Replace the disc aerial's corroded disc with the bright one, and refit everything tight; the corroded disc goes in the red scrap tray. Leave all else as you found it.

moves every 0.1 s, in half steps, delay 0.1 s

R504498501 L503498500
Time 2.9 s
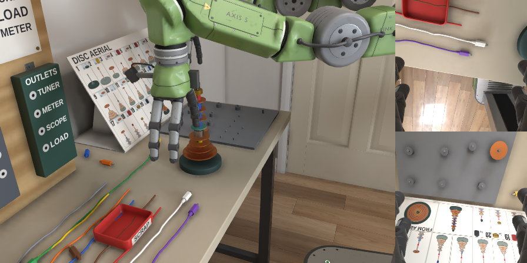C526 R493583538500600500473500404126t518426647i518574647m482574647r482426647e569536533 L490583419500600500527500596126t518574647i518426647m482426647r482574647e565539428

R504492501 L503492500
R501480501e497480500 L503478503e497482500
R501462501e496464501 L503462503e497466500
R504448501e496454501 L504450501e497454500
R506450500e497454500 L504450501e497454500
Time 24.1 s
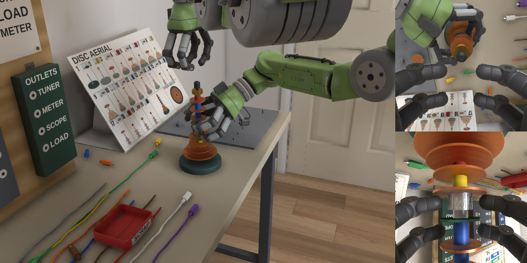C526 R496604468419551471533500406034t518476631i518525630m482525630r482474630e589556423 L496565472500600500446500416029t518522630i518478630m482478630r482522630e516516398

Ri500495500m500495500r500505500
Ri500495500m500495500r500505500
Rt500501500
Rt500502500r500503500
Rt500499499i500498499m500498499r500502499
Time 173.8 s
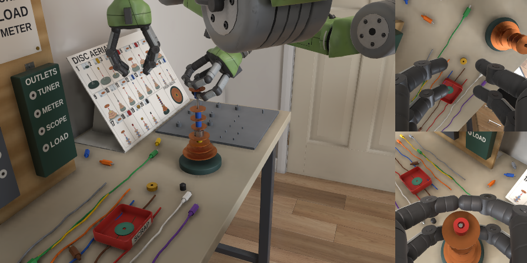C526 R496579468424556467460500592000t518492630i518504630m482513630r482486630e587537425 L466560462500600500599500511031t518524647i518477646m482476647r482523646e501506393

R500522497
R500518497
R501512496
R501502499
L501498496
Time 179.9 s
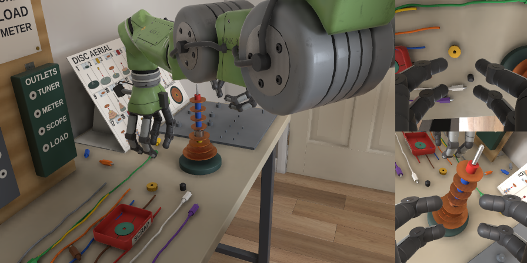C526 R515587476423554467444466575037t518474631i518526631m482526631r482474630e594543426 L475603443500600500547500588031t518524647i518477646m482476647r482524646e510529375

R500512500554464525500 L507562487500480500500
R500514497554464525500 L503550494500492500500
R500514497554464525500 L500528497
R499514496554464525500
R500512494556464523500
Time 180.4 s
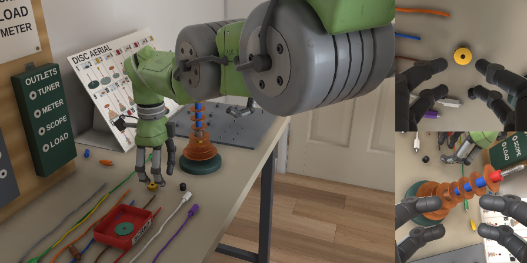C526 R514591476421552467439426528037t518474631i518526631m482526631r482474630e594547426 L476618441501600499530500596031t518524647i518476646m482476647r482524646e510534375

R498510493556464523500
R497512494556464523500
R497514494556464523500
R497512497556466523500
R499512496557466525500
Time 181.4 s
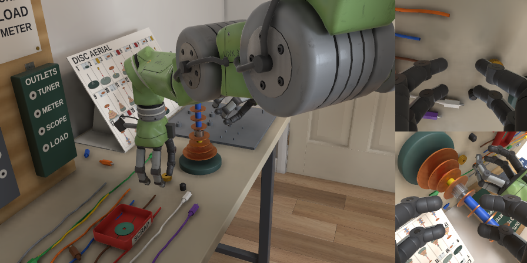C526 R513599475420551468496442419037t518474631i518526631m482526631r482474630e594554425 L476618441500600500530500595031t518524647i518476646m482476647r482524646e510534374

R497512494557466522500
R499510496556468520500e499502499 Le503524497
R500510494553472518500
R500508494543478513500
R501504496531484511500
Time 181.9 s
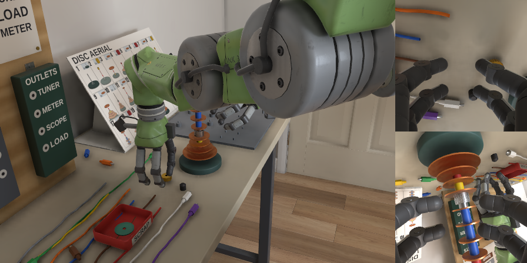C526 R512602474420551470528489405037t518474631i518526631m482526631r482474630e595556423 L476618441500600500530500595031t518524647i518476646m482476647r482524646e510537374

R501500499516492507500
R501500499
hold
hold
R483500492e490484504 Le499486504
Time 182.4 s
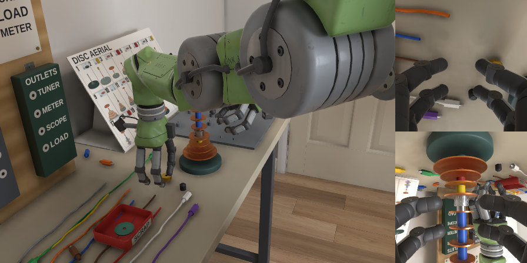C526 R512602474419551471533500406037t518474631i518526631m482526631r482474630e595556423 L476618441500600500530500595031t518524647i518476646m482476647r482524646e510537374

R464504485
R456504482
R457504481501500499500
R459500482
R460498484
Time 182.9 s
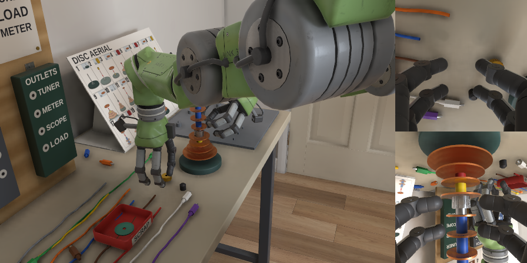C526 R504603471419551471534500406037t518474631i518526631m482526631r482474630e592554423 L476618441500600500530500595031t518524647i518476646m482476647r482524646e510535374

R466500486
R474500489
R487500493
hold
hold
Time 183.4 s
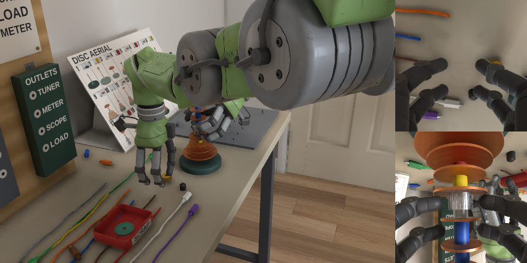C526 R496604468419552471534500406037t518474631i518526631m482526631r482474630e588553424 L476618441500600500530500595031t518524647i518476646m482476647r482524646e510535374

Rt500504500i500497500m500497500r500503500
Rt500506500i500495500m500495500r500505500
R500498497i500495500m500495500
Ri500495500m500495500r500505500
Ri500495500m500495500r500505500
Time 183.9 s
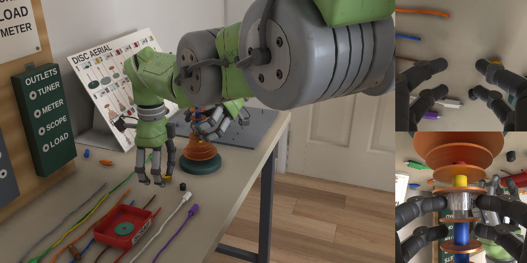C526 R496604468419552471534500406026t518479631i518521631m482521631r482478630e588553424 L476618441500600500530500595031t518524647i518476646m482476647r482524646e510535374

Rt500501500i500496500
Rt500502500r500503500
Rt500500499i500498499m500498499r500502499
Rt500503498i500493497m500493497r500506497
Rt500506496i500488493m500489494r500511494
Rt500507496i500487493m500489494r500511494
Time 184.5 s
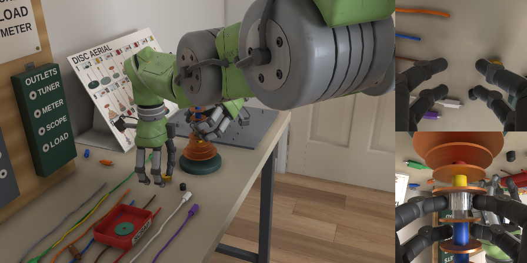C526 R496604468419552471534500406022t518480630i518518630m482516630r482484629e588553424 L476618441500600500530500595031t518524647i518476646m482476647r482524646e510535374

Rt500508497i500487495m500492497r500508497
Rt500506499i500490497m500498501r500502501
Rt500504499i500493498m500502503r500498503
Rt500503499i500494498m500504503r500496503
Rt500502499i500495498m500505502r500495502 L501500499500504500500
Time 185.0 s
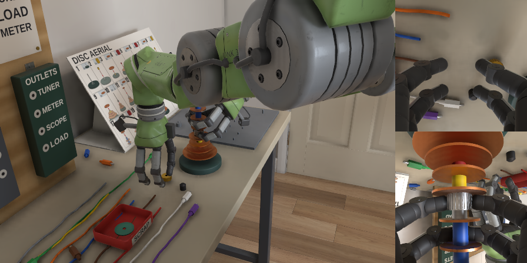C526 R496604468419552471534500406020t518481631i518517631m482508627r482492627e588553424 L476618441500600500530500595031t518524647i518476646m482476647r482524646e510535374

Ri500496499m500505502r500495502 L500500503500522500500
Rt500501499 L500498506501542501500
Ri500497499 L499498507501560501500
Rt500501500m500502501r500498501 L500500506500572500500
Ri500497499 L500498508500580500500
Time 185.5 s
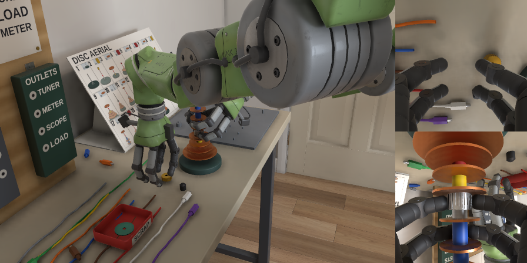C526 R496604468419552471534500406021t518480630i518517631m482513629r482487629e588553424 L476619442500600500560500580031t518524647i518476646m482476647r482524646e510536376

L500498511500586500500
Ri500498499 L500498511500588500500
L500498511500588500500
L499498510500588500500
Rr500499500 L499498510503588500500
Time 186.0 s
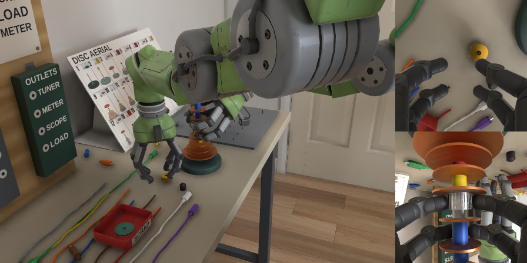C526 R496604468419552471533500406021t518481631i518518631m482514630r482485630e588553424 L476619445500600499597500522031t518524647i518476646m482476647r482524646e509536378

Rm500501500 L499498510503590500500
L500498508500590500500
L500498508500588500500
L500500511500588500500
L500500511500588500500
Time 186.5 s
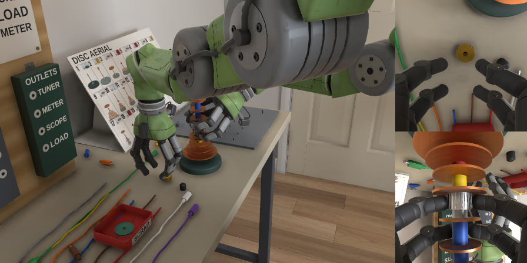C526 R496604468419552471534500406021t518481631i518518631m482515630r482485630e588553424 L475619448500600500579500438031t518524647i518476646m482476647r482524646e508535382

L499498510500588500500
L500498508501584501500
L500496508501578501500
L500498506500568500500
L499498507500554500500
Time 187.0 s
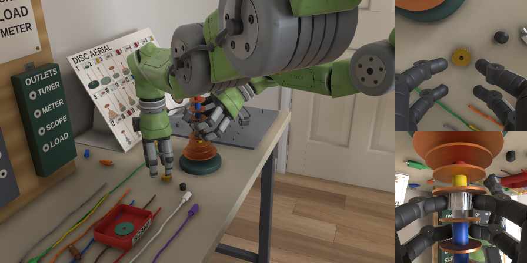C526 R496604468419552471534500406021t518481631i518518631m482515630r482485630e588553423 L475619451499600500521500402031t518524647i518476646m482476647r482524646e508535384

L500500503500532500500
L501498499
hold
hold
L500510497
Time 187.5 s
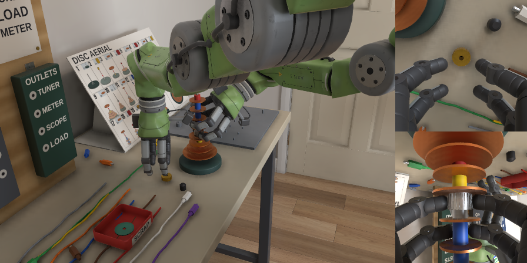C526 R496604468419552471534500406021t518481631i518518631m482515630r482485630e588553423 L475619452500600500495500400031t518524647i518476646m482476647r482524646e507534385

L499522499
L499524499
L500520497
L501520496
L500518494
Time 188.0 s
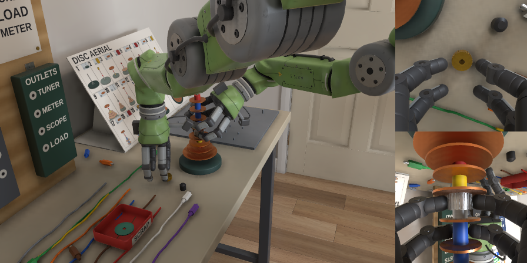C526 R496604468419552471534500406021t518481631i518518631m482515630r482485630e588553423 L475623453500600500496500400031t518524647i518476646m482476647r482524646e506534387

L500510497
hold
hold
Lt500497500i500502500m500502500r500498500
Lt500495500i500504500m500505500r500496500
hold
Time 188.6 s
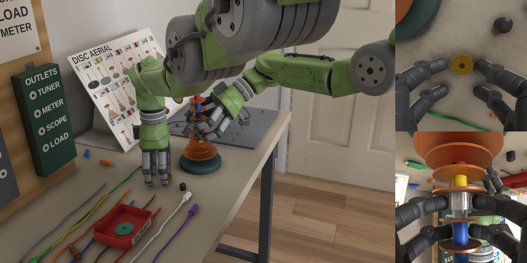C526 R496604468419552471534500406021t518481631i518518631m482515630r482485630e588553424 L474626453500600500496500400029t518523647i518477646m482477647r482523646e505533388

Lt500495500i500504500m500505500r500496500
Lt500495500i500504500m500505500r500496500
Lt500495500i500499500m500505500r500496500
Lt500500499i500499500m500505500r500496500
Lt500500499m500505500r500496500
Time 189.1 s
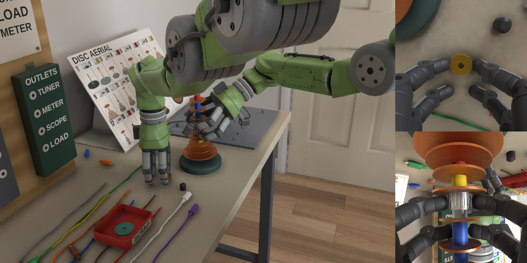C526 R496604468419552471534500406021t518481631i518518631m482515630r482485630e588553424 L475626452500600500496500400023t518518647i518479647m482485647r482517646e505533388

Lm500505500r500496500
Lm500505500r500496500
Lm500505500r500496500
Lm500505500r500496500
Lm500505500r500495500
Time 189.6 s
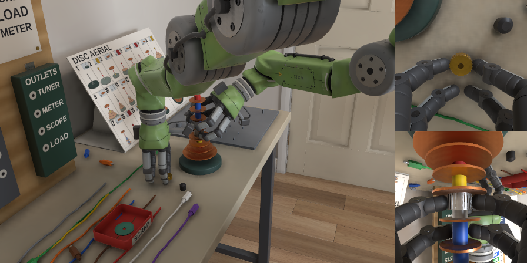C526 R496604468419552471534500406021t518481631i518518631m482515630r482485630e588553424 L475626453500600500496500400024t518519646i518479646m482492647r482511646e506533388

Lr500495500
Lr500495500
Lt500498500i500503500m500503499r500497499
Lt500494498i500509497m500509495r500492496
Lt500489496i500516494m500516492r500485492
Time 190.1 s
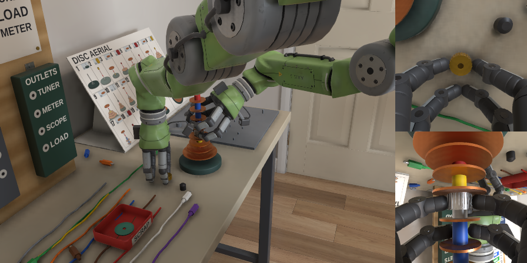C526 R496604468419552471534500406021t518481631i518518631m482515630r482485630e588553424 L475626453499600500496500400022t518518646i518480646m482495647r482507647e506533388

Lt500488496i500517494m500517491r500484492
Lt500489496
Li500515495
hold
hold
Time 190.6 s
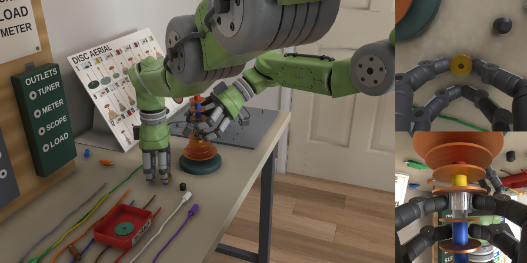C526 R496604468419552471534500406021t518481631i518518631m482515630r482485630e588553424 L475626452500600500496500400020t518518646i518481646m482496646r482507646e505533388

L500482497
L500466497500498500500e505510486
L501452496501490499500
L504446493500478500500
L504436493500462500500
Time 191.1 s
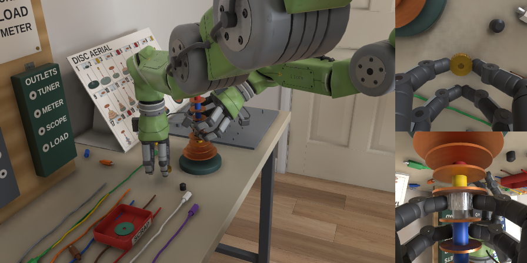C526 R496604468419552471534500406021t518481631i518518631m482515630r482485630e588554423 L475619452500600500501500400020t518517646i518481646m482496646r482507646e507535385

L506426494500448500500
L507418493500436500500
L508410491499430499500
L508408491499428499500
L507408490499428499500e503470497
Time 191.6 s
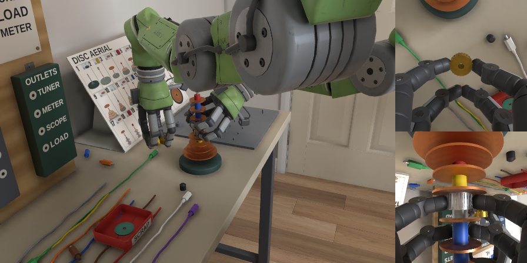C526 R496604468419552471534500406021t518481631i518518631m482515630r482485630e588554424 L476598451500600500551500414020t518517646i518481646m482496646r482507646e509533380

L508410491499428499500
L510410493499428499500
L514416497499428499500
L518422501499428499500
L526430508499428499500
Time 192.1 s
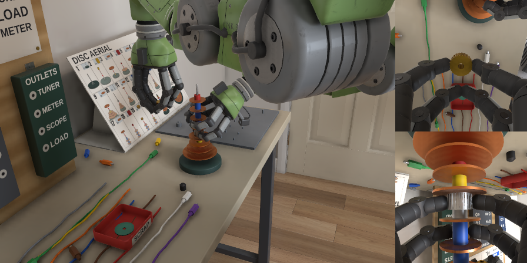C526 R496604468419552471534500406021t518481631i518518631m482515630r482485630e588553424 L479574450500600500595500469020t518517646i518481646m482496646r482507646e511521379

L531440514500428500500
L540454522500428500500
L551466530500428500500e516466527
L563482541499428499500e519480535
L570498548499432499500e522486541
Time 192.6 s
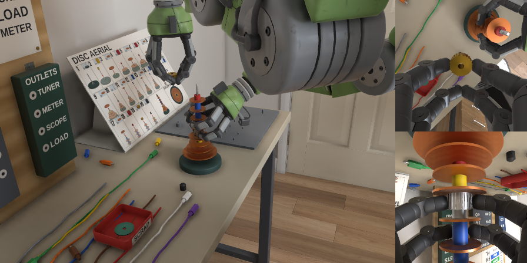C526 R496604468419552471534500406021t518481631i518518631m482515630r482485630e588553424 L489563456500600500596500527020t518517646i518481646m482496646r482507646e514512382

Re497498503 L564506548500440500500e522496538
L553508537503452500500e519500529
L534518522503468500500e512504520
Re497498503 L519524510501484499500e506510511
L507516501500494500500
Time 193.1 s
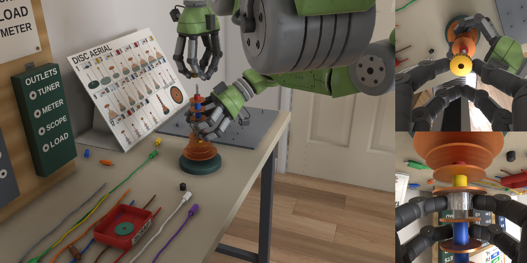C526 R496604468419552471534500406021t518481631i518518631m482515630r482485630e588553423 L503567466500600499576500565020t518517646i518481646m482496646r482507646e520511391

hold
L500500497
hold
hold
L500504497
L500512497
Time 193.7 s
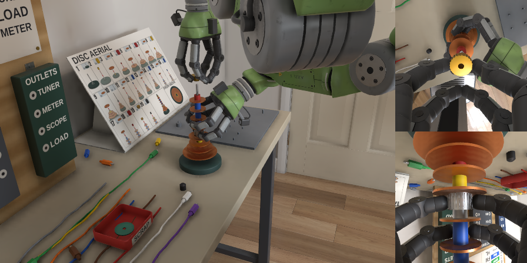C526 R496604468419552471534500406021t518481631i518518631m482515630r482485630e588553424 L503568466500600499575501566020t518517646i518481646m482496646r482507646e520511391

L500516497
L500514497
L500518497
L500520497
L499520496
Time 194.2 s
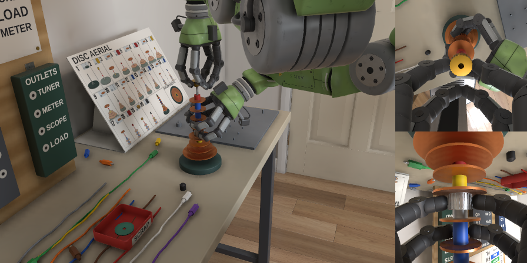C526 R496604468419552471534500406021t518481631i518518631m482515630r482485630e588553424 L503573467500600499575501566020t518517646i518481646m482496646r482507646e520514391

L499518496
L500512497
hold
hold
L496498493503530500500
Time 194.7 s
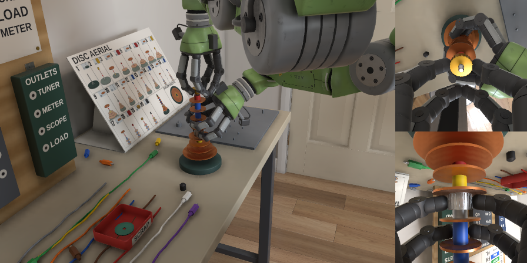C526 R496604468419552471534500406021t518481631i518518631m482515630r482485630e588553424 L503576467500600499575501566020t518518646i518482646m482496646r482507646e520515391

L490498490503566500500
L486498489500594500500
Re497496503 L483498492500610500500e490518504
Re497494503 L482498496500620500500e490520507
Re497494503 L480498500500622500500e490516510
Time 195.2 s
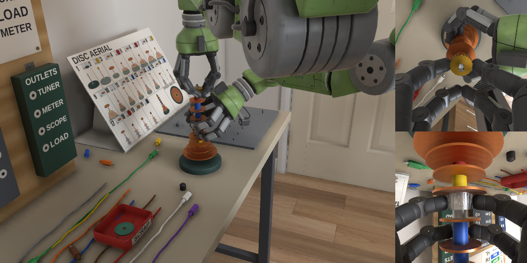C526 R496604468419552471534500406021t518481631i518518631m482515630r482485630e588553424 L500576465500600500600500499020t518518646i518482646m482496646r482507646e518520390

L482498505500622500500
L485498507500622500500
L489498512501620501500
L492498511501620501500
L495498514500622500500
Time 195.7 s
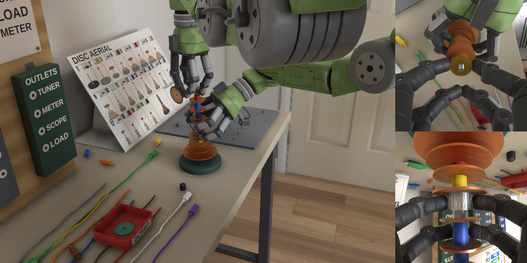C526 R496604468419552471534500406021t518481631i518518631m482515630r482485630e588552424 L496576468499600500544500410020t518518646i518482646m482496646r482507646e516521393

L499498516500622500500
L505498515501622499500
L509500514501622499500
L512498511500622500500
L514498508501620501500
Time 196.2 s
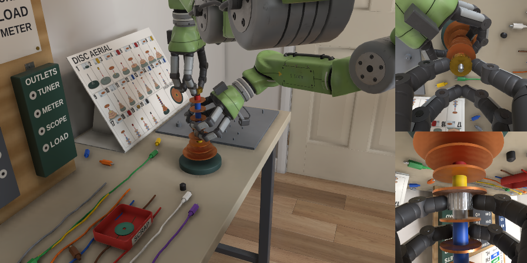C526 R496604468419552471534500406021t518481631i518518631m482515630r482485630e588552424 L496577472500600500449500414020t518517646i518481646m482496646r482507646e516521397

L517498505501622501500
L518498501500622500500
Re497506503 L520500497500622500500e503498506
L520500494500622500500
L520498488500622500500
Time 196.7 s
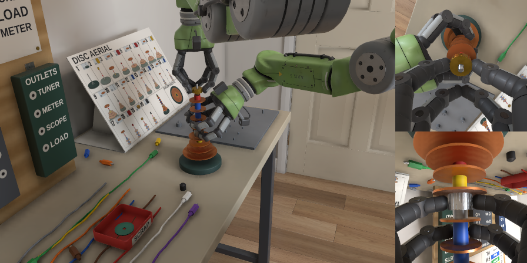C526 R496604468419552471533500406021t518481631i518518631m482515630r482485630e588553424 L500576475500600500400500506020t518517646i518481646m482496646r482507646e518521399

L515498484500620500500
L512500481500620500500
L510498479500622500500
L505498477500622500500
L502500477500618500500
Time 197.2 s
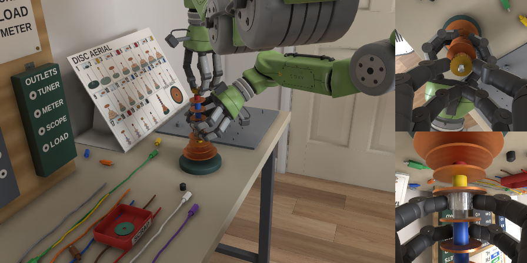C526 R496604468419552471534500406021t518481631i518518631m482515630r482485630e588553423 L505576471500600500471500596020t518518646i518482646m482496646r482507646e520527396

L498500479500604500500
L497498483500582500500
L497498489500548500500
hold
hold
